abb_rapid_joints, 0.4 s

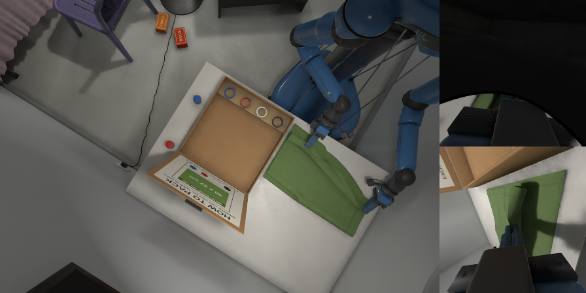R joints -43 -27 127 -44 -73 151, 385 -137 63, 75 -22 -63, -61 17 -78, 5. L joints 3 -2 102 19 -53 66, 590 186 41, 74 -22 -64, 61 -18 77, 7. Torso joints 642. Base. Camera 566 -492 1445, -5 -1 -100, -27 96 0
T_ROB_R: MoveAbsJ [-42.5,-26.9,126.8,-43.9,-73.3,151.5], vmax, fine, tool0;
T_ROB_R: g_MoveTo 4.9;
T_ROB_L: MoveAbsJ [3.0,-1.7,102.2,18.6,-53.2,66.0], vmax, fine, tool0;
T_ROB_L: g_MoveTo 7.1;
Set_torso [641.6];
Set_base [0.0,0.0,0.0];

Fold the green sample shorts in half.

T_ROB_R: MoveAbsJ [-45.1,-27.8,122.1,-47.3,-70.7,157.8], vmax, fine, tool0;
T_ROB_R: g_MoveTo 0.0;
T_ROB_L: MoveAbsJ [3.4,-2.6,100.6,20.6,-49.5,63.9], vmax, fine, tool0;
T_ROB_L: g_MoveTo 8.5;
Set_base [0.1,0.0,0.0];
